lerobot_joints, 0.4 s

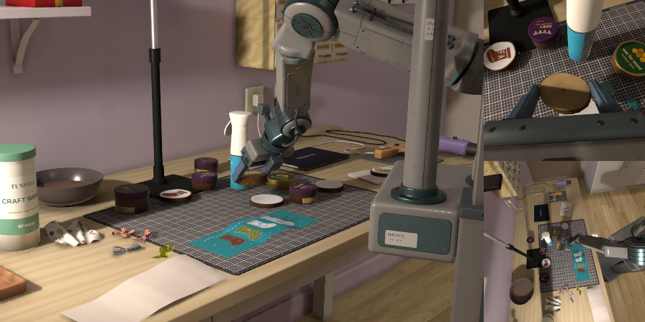R joints -102 65 -46 105 142 26 79, 333 578 70, 39 55 -74, 81 -59 -1, 77. Torso joints 550. Camera -1199 56 516, 91 33 -25, 34 -94 1
{"j1.pos": -102.0, "j2.pos": 64.9, "j3.pos": -45.9, "j4.pos": 105.4, "j5.pos": 142.3, "j6.pos": 26.4, "j7.pos": 79.1, "grip.pos": 70, "t1.pos": 550.4}

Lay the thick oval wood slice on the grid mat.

{"j1.pos": -108.2, "j2.pos": 65.1, "j3.pos": -44.8, "j4.pos": 103.9, "j5.pos": 139.6, "j6.pos": 30.3, "j7.pos": 75.3, "grip.pos": 68, "t1.pos": 550.8}
